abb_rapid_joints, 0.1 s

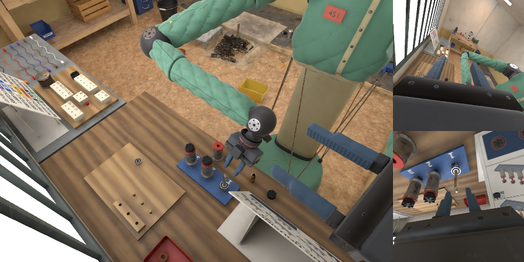R joints 69 38 -90 122 -137 93 95, 669 -79 163, 42 -13 -90, 19 98 -6, 33. L joints 57 9 -5 88 -75 97 158, 839 93 637, -18 -98 -10, -95 15 26, 60. Torso joints 820. Base. Camera 1029 100 888, -45 -41 -79, -62 78 -5
T_ROB_R: MoveAbsJ [69.2,37.6,-90.4,122.1,-136.8,93.5,95.0], vmax, fine, tool0;
T_ROB_R: g_MoveTo 33.4;
T_ROB_L: MoveAbsJ [56.6,9.4,-4.6,87.7,-75.4,96.6,157.9], vmax, fine, tool0;
T_ROB_L: g_MoveTo 59.8;
Set_torso [820.3];
Set_base [0.0,0.0,0.0];

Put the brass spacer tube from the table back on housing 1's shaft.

T_ROB_R: MoveAbsJ [70.3,36.1,-91.8,121.6,-127.1,91.3,79.6], vmax, fine, tool0;
